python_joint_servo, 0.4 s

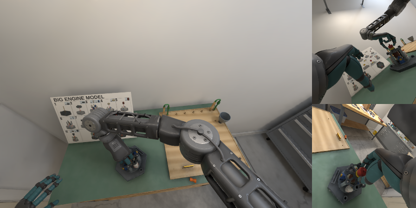R joints 82 -13 -95 58 109 -112 -139, 403 110 154, -1 1 -100, -83 -56 0, 35, tips 15 22 125, 24 73 126, 6 72 125, -10 40 66. L joints 93 131 -137 126 12 40 38, 299 376 150, 64 -42 -64, -55 34 -76, 96, tips 15 12 123, 21 -106 124, 4 -106 125, -13 -107 122. Torso joints 504. Base. Camera 235 -9 722, 62 -8 -78, -12 -99 0
right.servo_j([1.431, -0.235, -1.653, 1.006, 1.902, -1.961, -2.434])
right.gripper.move(0.035)
right.move_thumb(0.015, 0.022, 0.125)
right.move_index(0.024, 0.073, 0.126)
right.move_middle(0.006, 0.072, 0.125)
right.move_ring(-0.010, 0.040, 0.066)
left.servo_j([1.617, 2.295, -2.395, 2.195, 0.204, 0.704, 0.659])
left.gripper.move(0.096)
left.move_thumb(0.015, 0.012, 0.123)
left.move_index(0.021, -0.106, 0.124)
left.move_middle(0.004, -0.106, 0.125)
left.move_ring(-0.013, -0.107, 0.122)
torso.move(0.504)
base.move(0.000, 0.000, 0.000)

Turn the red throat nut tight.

right.servo_j([1.435, -0.238, -1.660, 1.009, 1.892, -1.964, -2.440])
right.gripper.move(0.029)
right.move_thumb(0.015, 0.026, 0.125)
right.move_index(0.023, 0.067, 0.126)
right.move_middle(0.006, 0.068, 0.125)
